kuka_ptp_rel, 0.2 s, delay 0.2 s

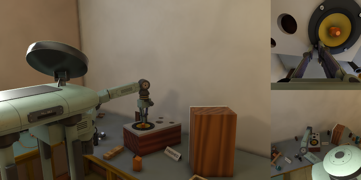R joints -51 108 82 79 73 101 66, 787 89 172, 0 0 -100, -99 13 0, 13. Torso joints 604. Base. Camera -332 -899 701, 71 67 -21, 69 -73 -3

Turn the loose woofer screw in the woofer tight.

PTP_REL {A1 -0.63, A2 1.67, A3 1.64, A4 0.87, A5 -2.03, A6 -1.78, A7 -23.07}
